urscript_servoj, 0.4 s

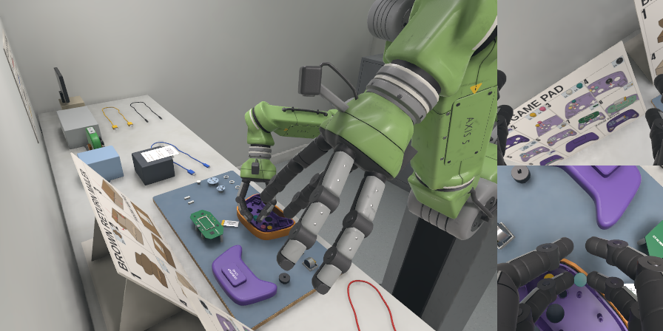R joints -6 -26 63 65 62 -106 62, 491 -36 84, 19 50 -85, 94 -35 0, 10, tips 18 -13 146, 18 13 146, -18 13 147, -18 -14 147. L joints 23 7 58 93 118 161 167, 554 361 401, 64 12 -76, -16 -94 -29, 126, tips 18 74 147, 18 -74 147, -18 -74 147, -18 74 147. Torso joints 763. Base. Camera 654 596 622, -19 -84 -51, -98 22 0
servoj([-0.1010, -0.4502, 1.1048, 1.1361, 1.0796, -1.8438, 1.0812]) # right
rq_move(235) # right
set_thumb([0.018, -0.013, 0.146]) # right
set_index([0.018, 0.013, 0.146]) # right
set_middle([-0.018, 0.013, 0.147]) # right
set_ring([-0.018, -0.014, 0.147]) # right
servoj([0.4016, 0.1267, 1.0064, 1.6197, 2.0526, 2.8076, 2.9189]) # left
rq_move(0) # left
set_thumb([0.018, 0.074, 0.147]) # left
set_index([0.018, -0.074, 0.147]) # left
set_middle([-0.018, -0.074, 0.147]) # left
set_ring([-0.018, 0.074, 0.147]) # left
set_torso([0.763])
set_base([0.000, 0.000, 0.0000])

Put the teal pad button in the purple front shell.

servoj([-0.0590, -0.3049, 1.1159, 0.9391, 1.3375, -2.1912, 0.8126]) # right
set_thumb([0.018, -0.014, 0.146]) # right
set_index([0.018, 0.013, 0.147]) # right
set_middle([-0.018, 0.012, 0.146]) # right
set_ring([-0.018, -0.011, 0.146]) # right
